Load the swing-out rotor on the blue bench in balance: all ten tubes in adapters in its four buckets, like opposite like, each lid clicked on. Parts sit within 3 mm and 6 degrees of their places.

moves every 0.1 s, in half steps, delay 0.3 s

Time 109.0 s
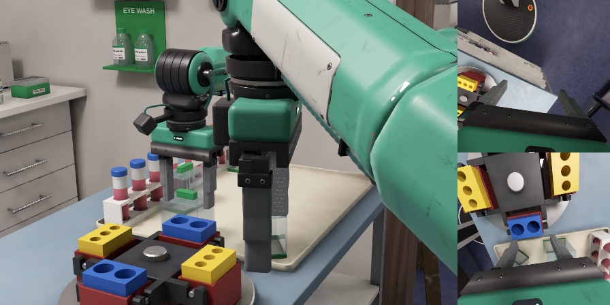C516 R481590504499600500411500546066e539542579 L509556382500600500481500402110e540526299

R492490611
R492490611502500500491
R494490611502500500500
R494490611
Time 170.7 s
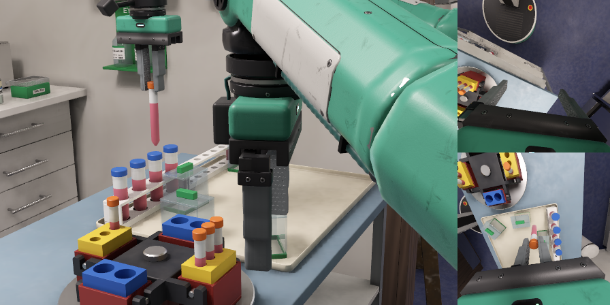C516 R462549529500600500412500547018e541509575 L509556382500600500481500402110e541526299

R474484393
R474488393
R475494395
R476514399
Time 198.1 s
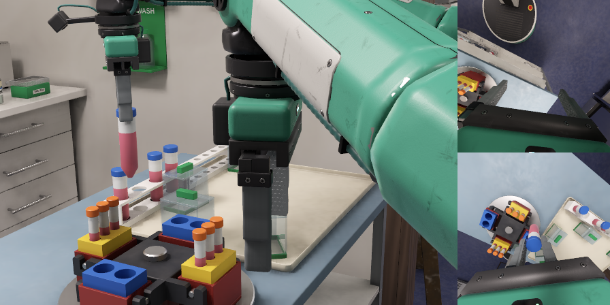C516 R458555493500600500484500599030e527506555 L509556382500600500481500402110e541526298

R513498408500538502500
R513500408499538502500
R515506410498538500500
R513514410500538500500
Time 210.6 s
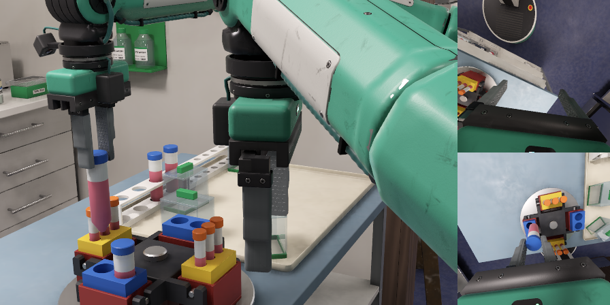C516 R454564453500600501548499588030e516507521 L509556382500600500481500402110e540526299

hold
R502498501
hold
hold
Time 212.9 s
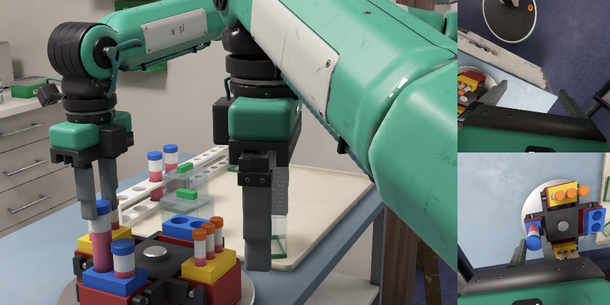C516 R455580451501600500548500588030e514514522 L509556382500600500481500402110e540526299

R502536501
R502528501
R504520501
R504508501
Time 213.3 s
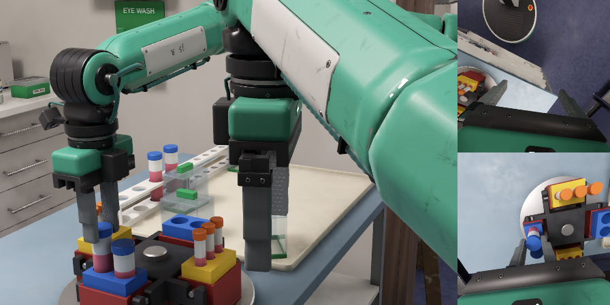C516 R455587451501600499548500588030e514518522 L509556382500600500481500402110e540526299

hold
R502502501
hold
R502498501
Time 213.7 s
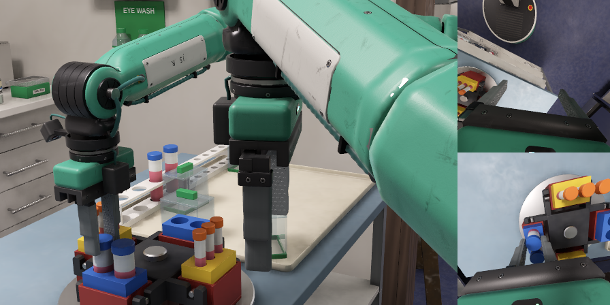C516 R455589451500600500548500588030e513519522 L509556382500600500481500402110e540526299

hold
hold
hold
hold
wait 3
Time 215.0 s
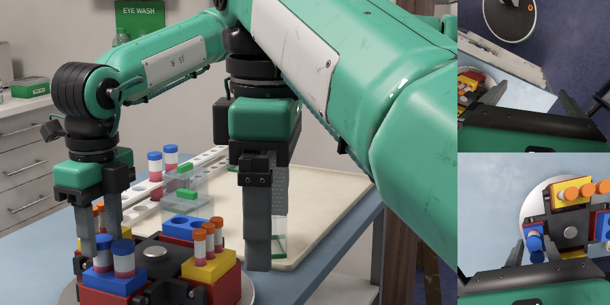C516 R455589451501600500548500588042e513519522 L509556382500600500481500402110e540526299

hold
hold
R502472510
R503446522
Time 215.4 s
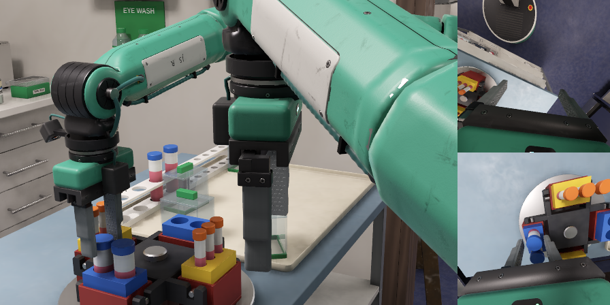C516 R455589451501600500548500588042e513519522 L509556382500600500481500402110e540526299

R504434550
R507442579
R504462602
R504482610500500500503
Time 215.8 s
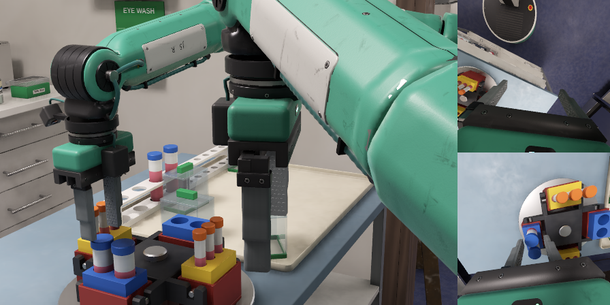C516 R455581456500600500548500588042e515514526 L509556382500600500481500402110e540526299

R504498612
R504504610
R504508610500498500500
R504508612
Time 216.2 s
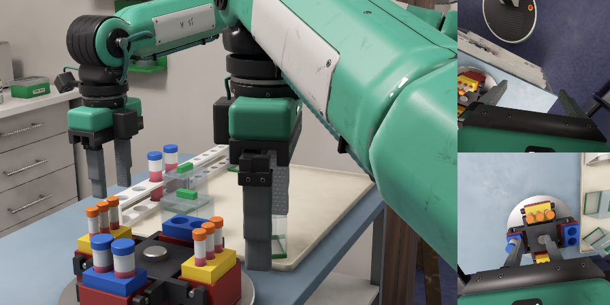C516 R455576477500600499548500588045e520512544 L509556382500600500481500402110e540526299

R505506614
R505506614
R506506612e536502555
R506508612
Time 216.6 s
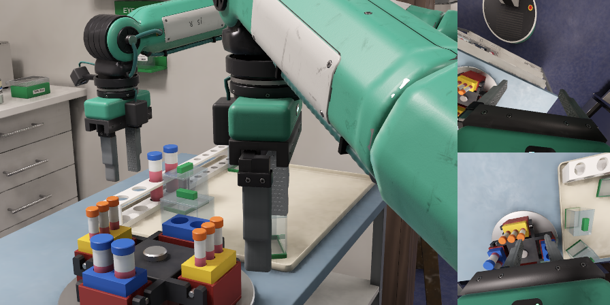C516 R456578500500600499547501588045e528513559 L509556382500600500481500402110e541526298

R504506610
R504508612
R504506612
R506506612
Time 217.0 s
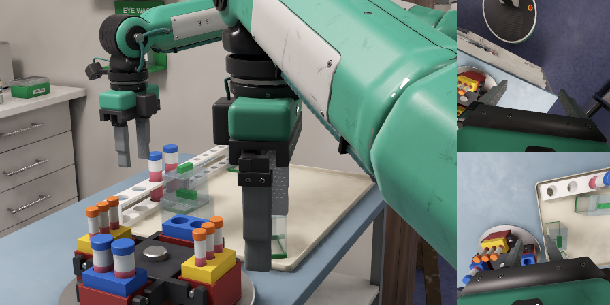C516 R456580523500600499547501588045e536515571 L509556382500600500481500402110e541526298

R506506612
R504506610
R504506610
R505508606
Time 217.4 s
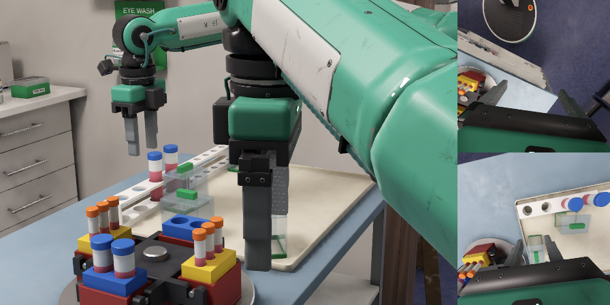C516 R457582550500600499547501588045e543518580 L509556382500600500481500402110e541526298

R505514581e511508512
R504518552
R502512526
R503506512
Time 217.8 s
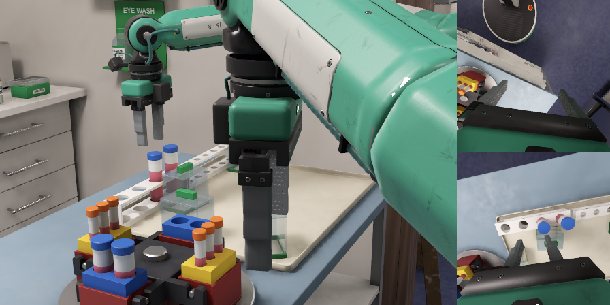C516 R457584568500600499547501588045e548520585 L509556382500600500481500402110e541526298

hold
R502498501
hold
hold
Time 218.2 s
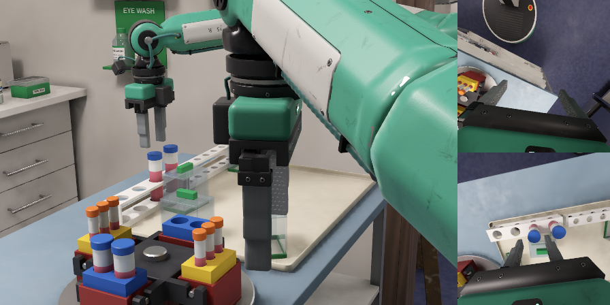C516 R457586571500600499547500588045e549521586 L509556382500600500481500402110e541526298

hold
hold
hold
R501498496
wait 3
R506512499
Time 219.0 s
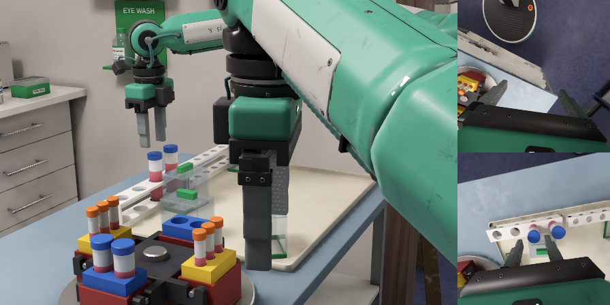C516 R457586571500600500547500588045e549521586 L509556382500600500481500402110e541526298

R508526498
R506530499
R504526499
R502524500
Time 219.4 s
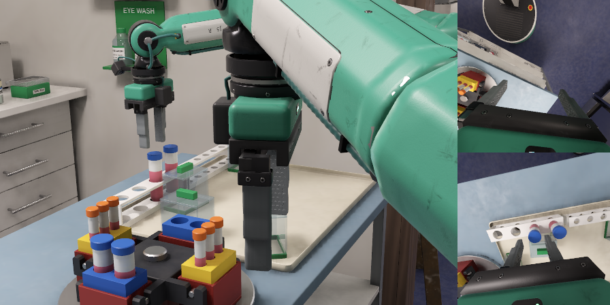C516 R457588571500600500547500588045e549522586 L509556382500600500481500402110e541526298

R502520500
R502512500
hold
hold
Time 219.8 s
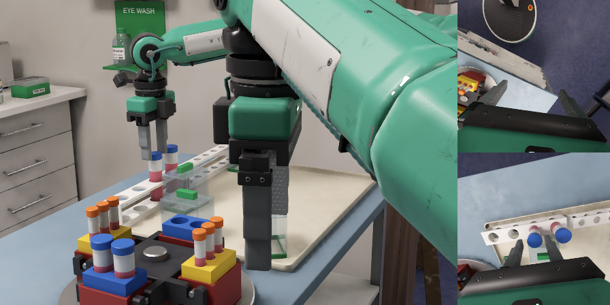C516 R458593571500600499547500588045e548524586 L509556382500600500481500402110e541526298

R502498501502498500460
R502498501502498500460
R502498500500500500460
R502498500498500500490
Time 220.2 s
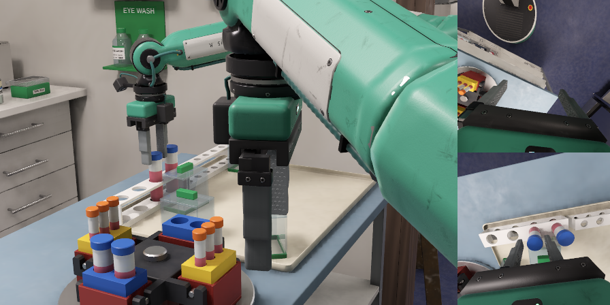C516 R458595571500600500547500588045e548525586 L509556382500600500481500402110e541526298

R502498500500500500490
R502498500500500500490
hold
hold
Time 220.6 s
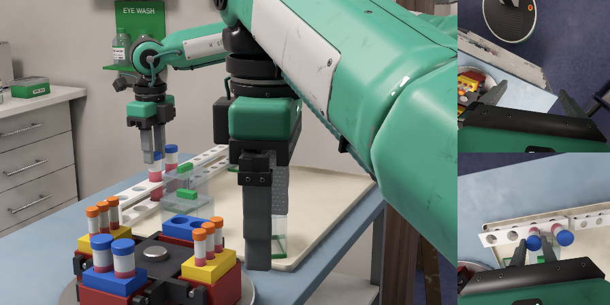C516 R458595571500600500546500589030e548525586 L509556382500600500481500402110e541526298

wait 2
R504466499
R504430499
R503400497
R506392490
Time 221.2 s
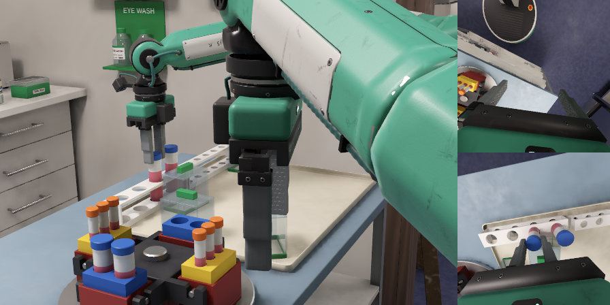C516 R458594571501600500546500589030e548524586 L509556382500600500481500402110e541526298

R512398466
R522418437e504456491
R532448412
R537474398
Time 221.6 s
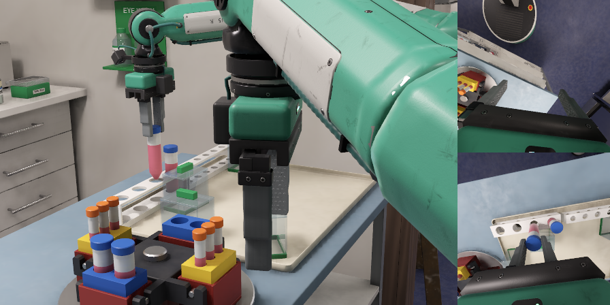C516 R458574569500600500546500589030e550516586 L509556382500600500481500402110e541526298

R538492392500502500500
R538498392
R540502392
R539504390e480486478
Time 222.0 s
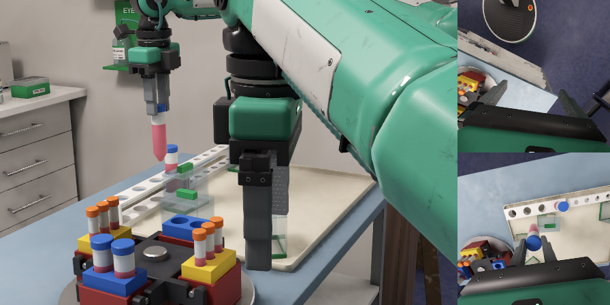C516 R466565548500600500547500588030e551510585 L509556382500600500481500402110e541526298

R539502390
R540502392
R540502392
R539502390
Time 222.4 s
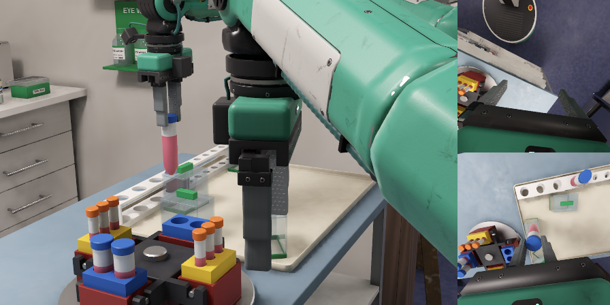C516 R472566528500600500547500588030e547507581 L509556382500600500481500402110e541526298

R540502392
R537504397e464484451
R530510419
R520514448
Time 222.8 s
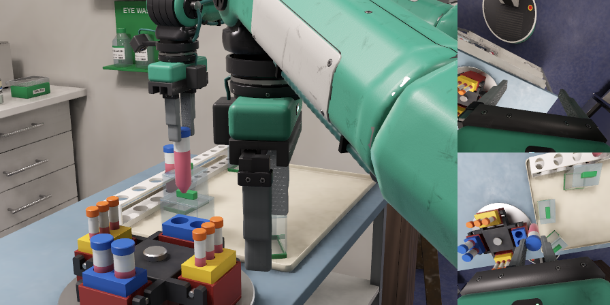C516 R480567505500600500547500588030e541505573 L509556382500600500481500402110e541526298

R513512476
R506506492499500502500
hold
hold
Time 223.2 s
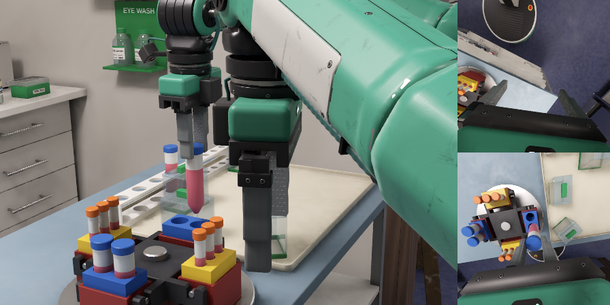C516 R486569490501600500547499588030e536503566 L509556382500600500481500402110e541526299

hold
hold
hold
hold
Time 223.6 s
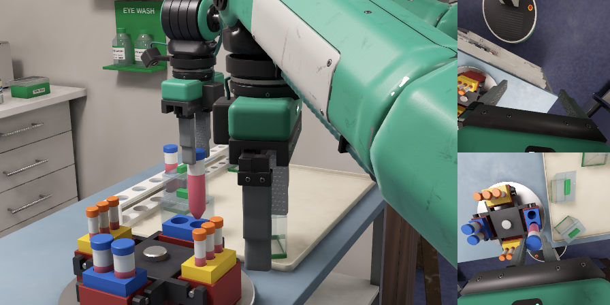C516 R486570489500600500547500588030e536503567 L509556382500600500481500402110e541526298

hold
R503498503
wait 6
R504506501500500498500
R504512499498500499500
R504522499
R502528501
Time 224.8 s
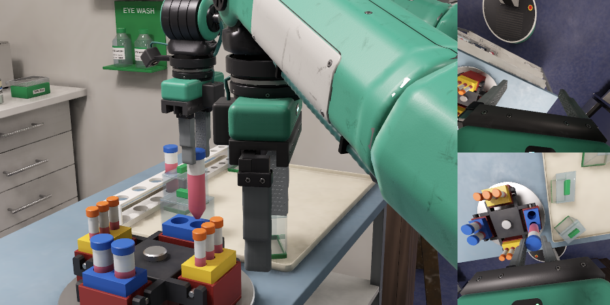C516 R486570489500600500547500588030e536504567 L509556382500600500481500402110e541526298

R502536501
R502538501
R502540501
R502538501
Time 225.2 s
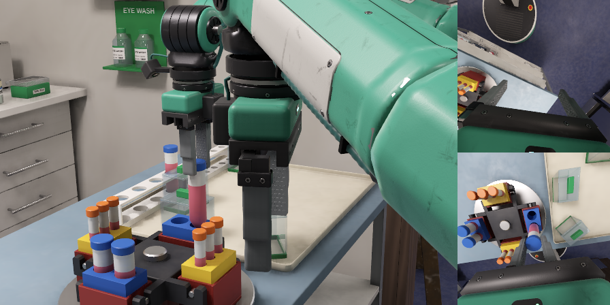C516 R486576489500600499547501588030e535507567 L509556382500600500481500402110e541526298

R504540501
R502536501
R502530501
R502522501
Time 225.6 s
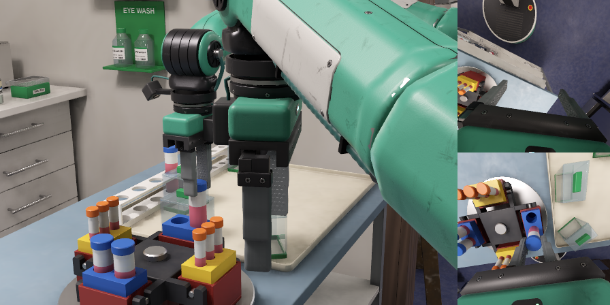C516 R486585489500600499547501588030e533511567 L509556382500600500481500402110e541526298

hold
hold
R502504501
hold
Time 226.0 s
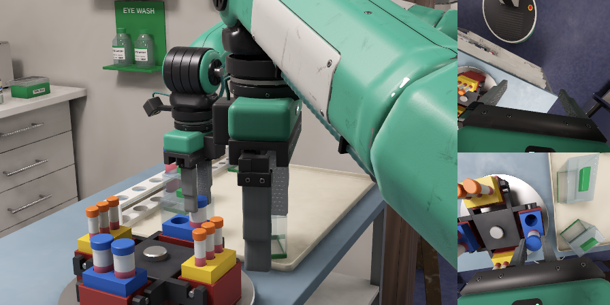C516 R486590489500600499547501588030e533513567 L509556382500600500481500402110e541526298

R502498501500500500500
hold
hold
hold
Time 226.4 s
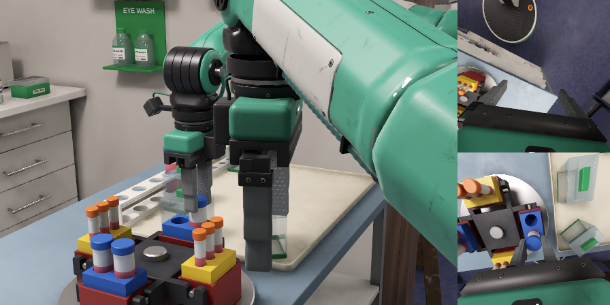C516 R486589489500600499547501588030e533513567 L509556382500600500481500402110e541526298

R502500501500500500512
hold
hold
hold
hold
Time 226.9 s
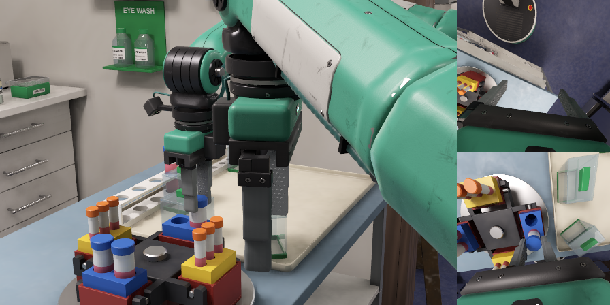C516 R486590489500600499547500588043e532513567 L509556382500600500481500402110e541526298

hold
hold
R502472508
R498448519
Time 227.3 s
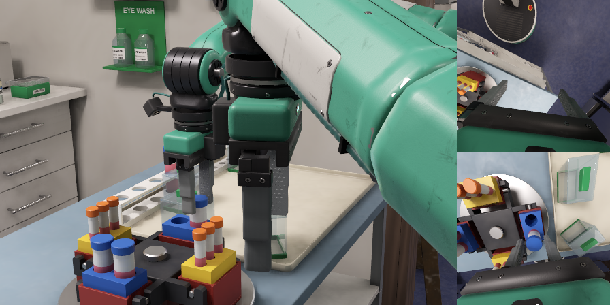C516 R486590489500600499547500588042e532513567 L509556382500600500481500402110e541526298

R492450551
R484472586
R481490608
R479498610500500500503
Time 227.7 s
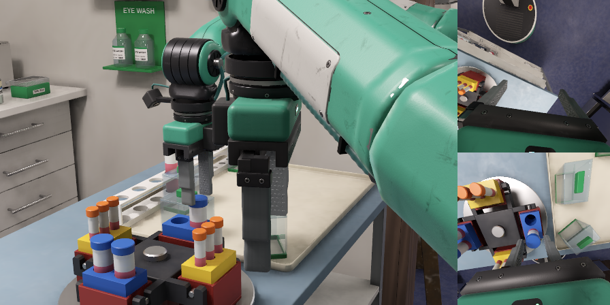C516 R485583491500600499547501588042e536511570 L508556382500600500481500402110e541526298

R479502610e539510542
R479502608e538510538
R479500608e535510533
R479502610
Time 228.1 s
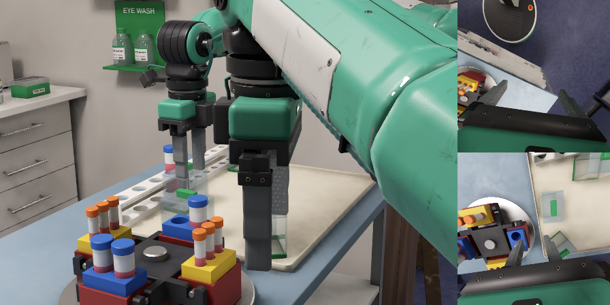C516 R481581513500600499547501588045e545513581 L509556382500600500481500402110e541526298

R479500610
R479502608502500500500
R479500608
R478502606
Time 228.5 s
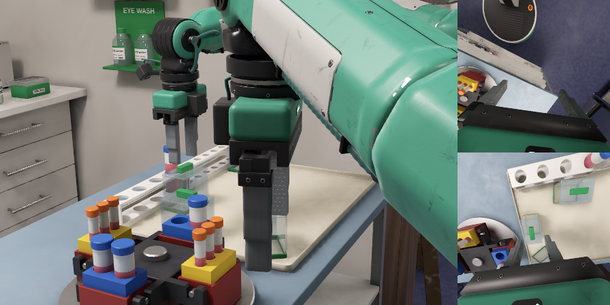C516 R476582535500600499547501588045e553515588 L509556382500600500481500402110e541526298

R479500608
R480502606e508508506
R480500606e500506502
R479502602e493508498
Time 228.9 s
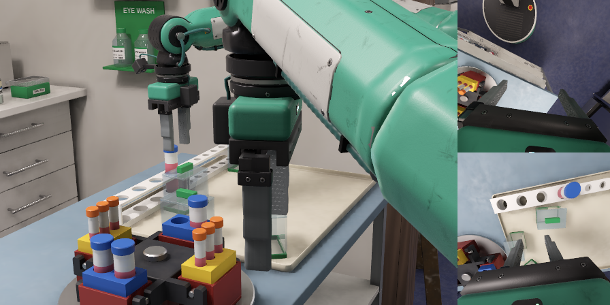C516 R470583561500600500547500588045e557518591 L509556382500600500481500402110e541526298

R484508578
R491516549
R497512523
R500504510
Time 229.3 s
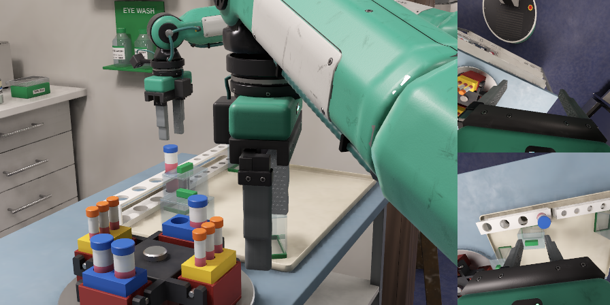C516 R466583580500600500547500588045e557520592 L509556382500600500481500402110e541526298

hold
R502500500
hold
hold
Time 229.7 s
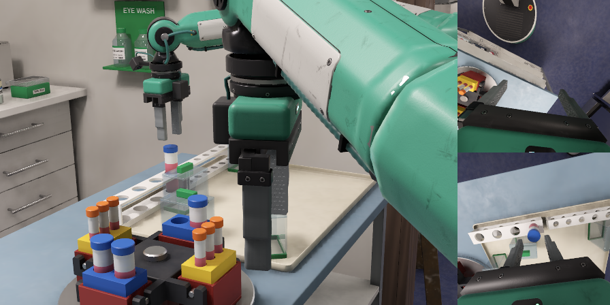C516 R465585584500600500547500588045e557521592 L509556382500600500481500402110e541526298

hold
hold
hold
R501496498
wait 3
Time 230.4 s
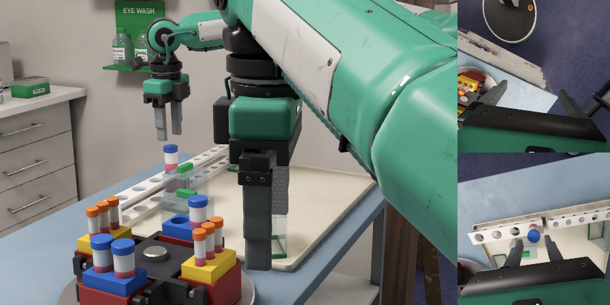C516 R465586584500600500547500588045e557521592 L509556382500600500481500402110e541526298

R504514499
R506528499
R506532499
R502526500
R502522500
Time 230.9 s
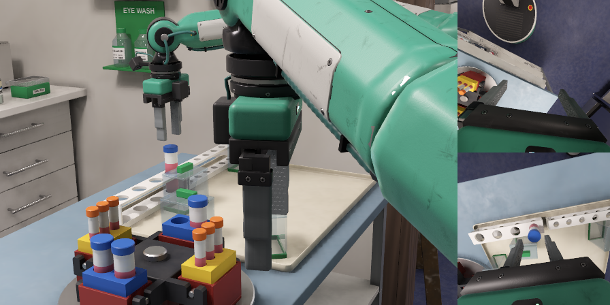C516 R465589584500600500547500588045e557522592 L509556382500600500481500402110e541526298

R502520500
R502512500
hold
hold
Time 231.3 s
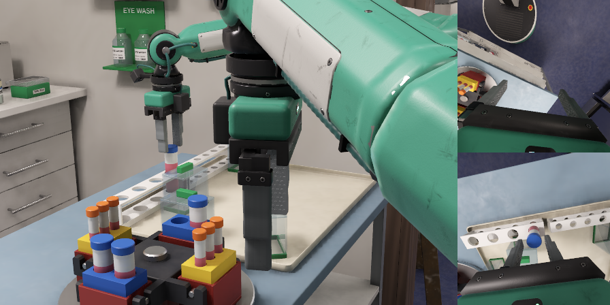C516 R465593584500600500547500588045e557525592 L509556382500600500481500402110e541526298

R504496499500500500460
R504498499500500500460
R502498500500500500460
R502498500500500500490
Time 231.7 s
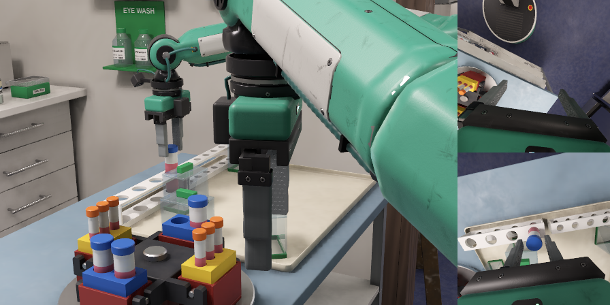C516 R465594584500600500547500588042e557525592 L509556382500600500481500402110e541526298

R502498500500500500490
R502498500500500500490
hold
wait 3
R502468500
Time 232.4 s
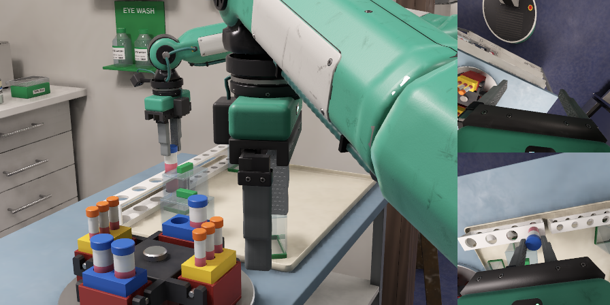C516 R465594584500600500547500588030e556525592 L509556382500600500481500402110e541526298

R502436500
R502406500
R504398493
R505400470e500458490
R509414444e497460488
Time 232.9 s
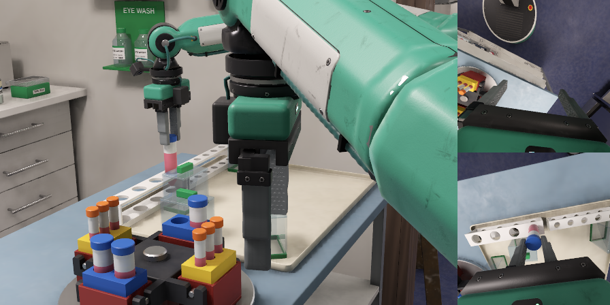C516 R465584584500600500547500588030e557521592 L509556382500600500481500402110e541526298

R513442419500500500500e495468489
R515468402e491478488
R517488393
R517498391
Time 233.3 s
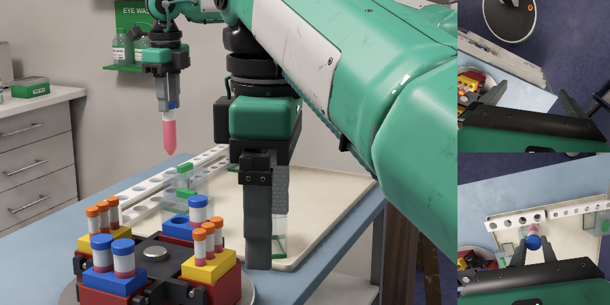C516 R466566574500600500547500588030e558513591 L509556382500600500481500402110e541526298

R517500391
R517500391
R517500391
R517502393e468486469
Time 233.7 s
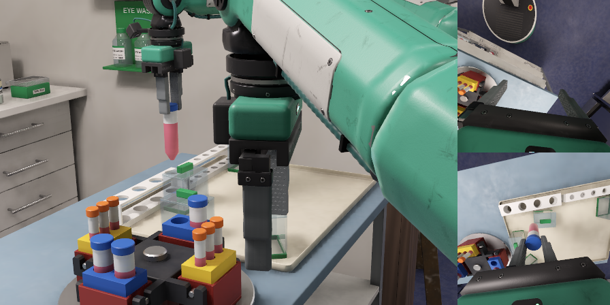C516 R470565551500600500547500588030e555510588 L509556382500600500481500402110e541526298

R517502391e464482463
R517500391500502502500
R519500391
R519502392
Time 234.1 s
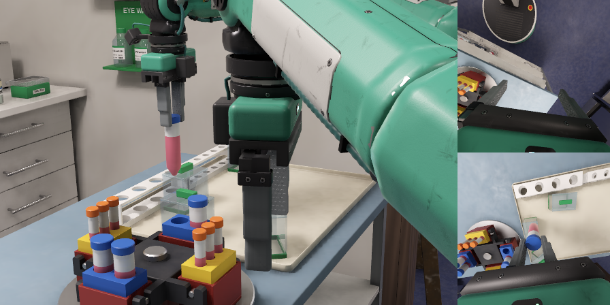C516 R473566529500600500547500588030e549507582 L509556382500600500481500402110e541526298

R519502392
R517502399
R514510423
R509516451
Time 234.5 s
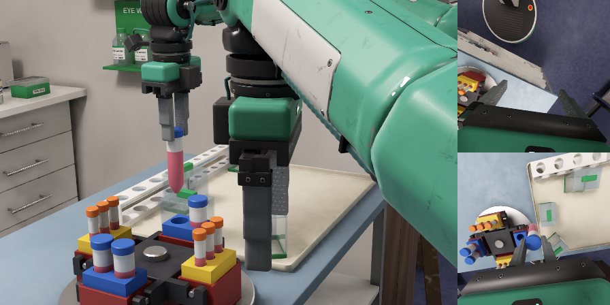C516 R476567506500600501548500588030e540505573 L509556382500600500481500402110e541526298

R505512476
R504504493
R504500499
hold
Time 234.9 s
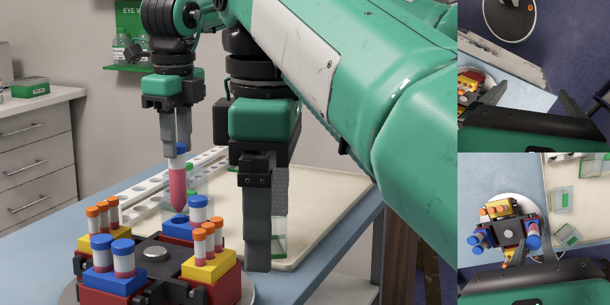C516 R478569493500600501548500588030e535505566 L509556382500600500481500402110e541526298

hold
hold
hold
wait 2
R503498503
